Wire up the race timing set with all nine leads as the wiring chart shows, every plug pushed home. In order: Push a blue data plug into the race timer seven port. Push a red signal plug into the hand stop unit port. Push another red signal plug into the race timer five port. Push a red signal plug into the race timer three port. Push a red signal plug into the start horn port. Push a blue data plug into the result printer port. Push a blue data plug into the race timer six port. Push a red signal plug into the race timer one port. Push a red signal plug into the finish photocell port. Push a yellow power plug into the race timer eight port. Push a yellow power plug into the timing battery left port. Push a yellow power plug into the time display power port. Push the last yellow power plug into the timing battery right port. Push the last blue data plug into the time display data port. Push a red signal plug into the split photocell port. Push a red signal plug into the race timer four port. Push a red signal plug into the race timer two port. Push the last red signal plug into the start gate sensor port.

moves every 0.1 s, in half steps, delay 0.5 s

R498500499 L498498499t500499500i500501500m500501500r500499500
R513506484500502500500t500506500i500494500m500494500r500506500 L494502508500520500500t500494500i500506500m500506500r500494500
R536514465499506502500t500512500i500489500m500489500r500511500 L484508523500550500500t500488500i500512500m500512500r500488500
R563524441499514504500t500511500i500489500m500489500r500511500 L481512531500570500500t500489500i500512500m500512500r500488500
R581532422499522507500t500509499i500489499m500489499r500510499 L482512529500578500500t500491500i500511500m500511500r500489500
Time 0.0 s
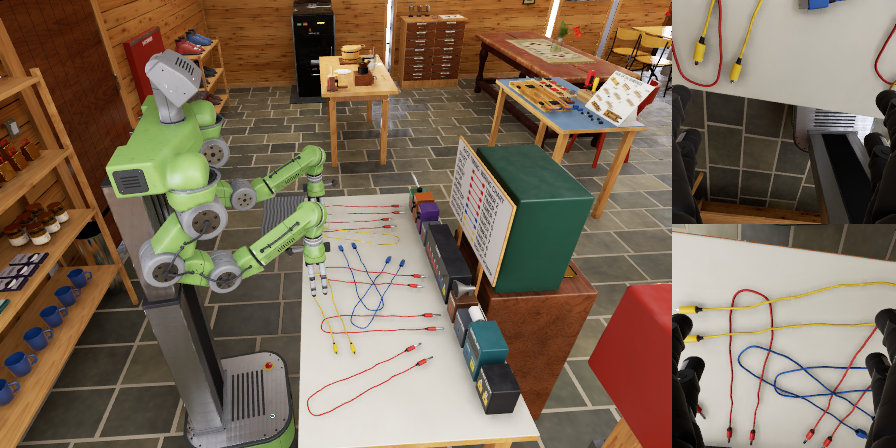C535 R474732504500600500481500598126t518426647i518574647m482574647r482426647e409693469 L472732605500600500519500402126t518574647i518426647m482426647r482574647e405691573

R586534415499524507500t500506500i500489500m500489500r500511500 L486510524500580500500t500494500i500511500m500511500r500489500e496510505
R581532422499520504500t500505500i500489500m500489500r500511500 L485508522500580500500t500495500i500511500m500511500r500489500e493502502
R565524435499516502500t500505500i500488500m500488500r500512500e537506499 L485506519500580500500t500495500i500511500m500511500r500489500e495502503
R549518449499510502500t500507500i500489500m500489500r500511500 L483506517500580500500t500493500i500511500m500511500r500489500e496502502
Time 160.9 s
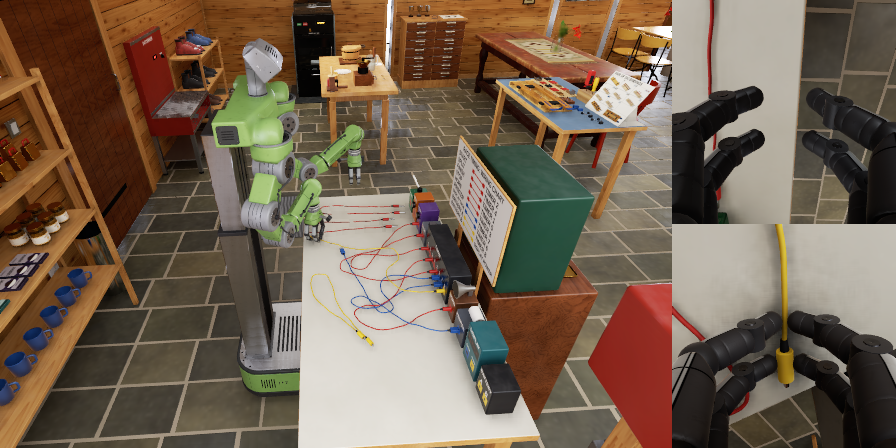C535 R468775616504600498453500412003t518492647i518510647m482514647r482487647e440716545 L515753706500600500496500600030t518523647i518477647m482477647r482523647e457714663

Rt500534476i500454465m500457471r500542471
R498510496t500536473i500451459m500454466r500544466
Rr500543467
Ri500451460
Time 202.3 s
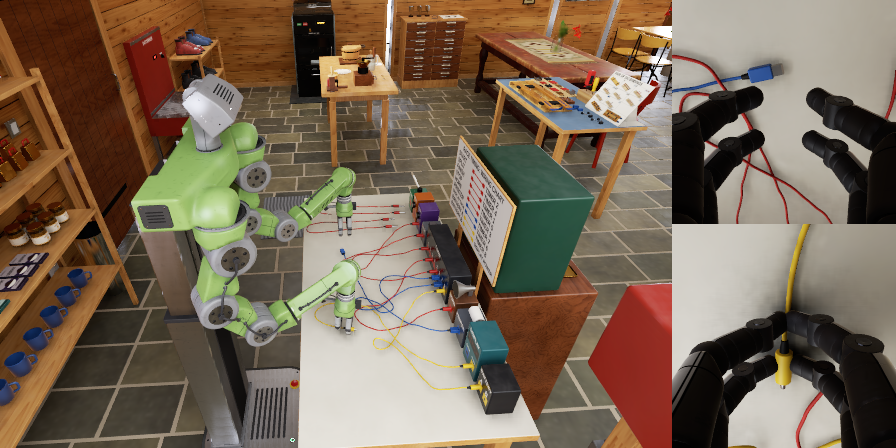C535 R497775487496600501517500599000t518498647i518507647m482511645r482488645e434725448 L500753599500600500496500600030t518523647i518477647m482477647r482523647e442715556

hold
hold
hold
hold
hold
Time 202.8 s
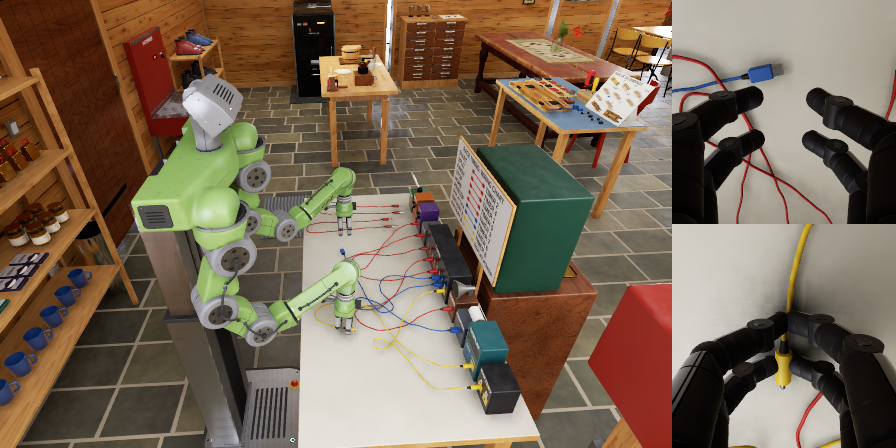C535 R497775487496600501517500599000t518498647i518507647m482510645r482488645e434725448 L500753599500600500496500600030t518523647i518477647m482477647r482523647e442715556

R497500495
R498488496
R514462498
R534438496
R557422474500498500500
R575418448500496500500
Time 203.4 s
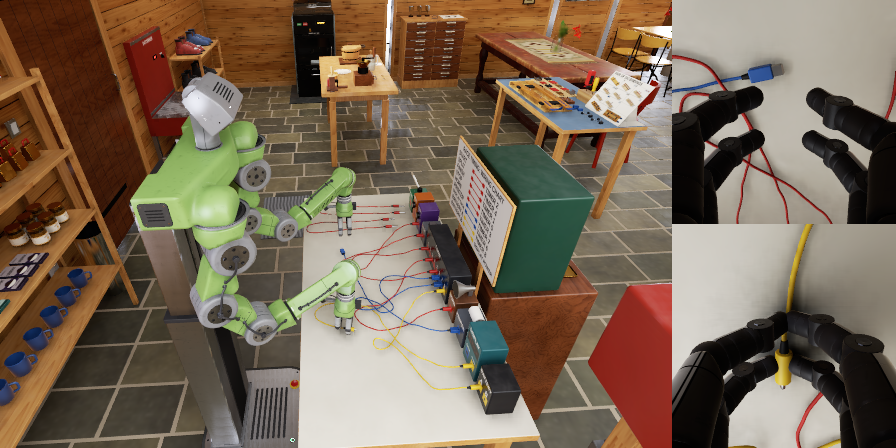C535 R497775486496600501517500599000t518498647i518507647m482510645r482488645e434724447 L500753599500600500496500600030t518523647i518477647m482477647r482523647e441715556

R589428425500494500500
R593444413500492500500
R591462403498492499500
R587476395498492499500
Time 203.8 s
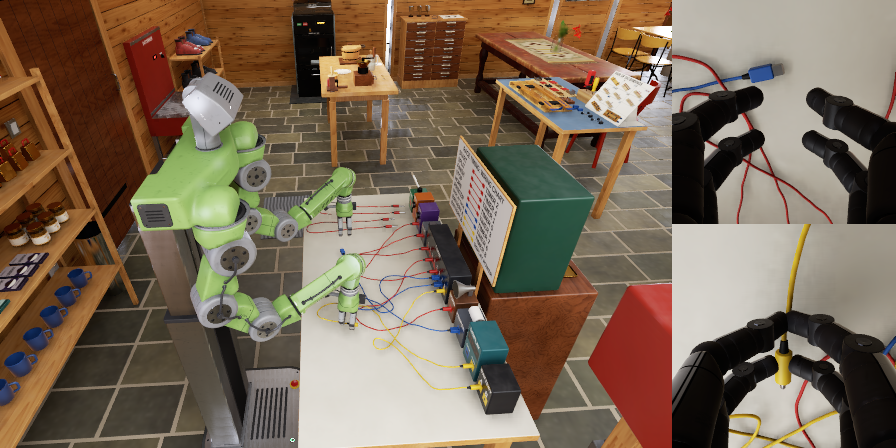C535 R501767485495600501517500599000t518498647i518507647m482510645r482488645e437722449 L500753599500600500496500600030t518523647i518477647m482477647r482523647e441715556

R580490387498490499500
R577498382500490497500
R575504381500490497500
R574506382498490496500
